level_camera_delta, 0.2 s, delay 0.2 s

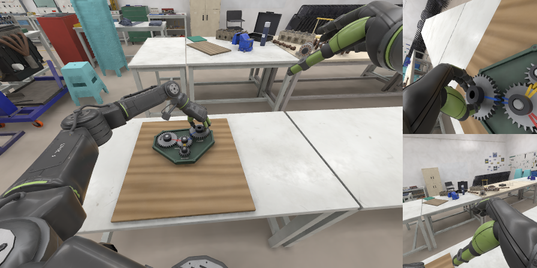R 211 85 325, -37 58 72, 65 -39 65, 96, tips 15 -12 123, 21 106 124, 4 106 125, -13 107 122, -28 104 102. L -9 474 542, 8 96 26, -96 1 28, 31, tips 16 -23 124, 25 -70 125, 6 -68 125, -10 -43 56, -22 -42 51. Base. Camera 565, 0 69 72, 100 0 0

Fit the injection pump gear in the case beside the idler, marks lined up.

R500500500 L500504499500500500485t503464486i497521493m500515494r500500500l501501501 B500500500
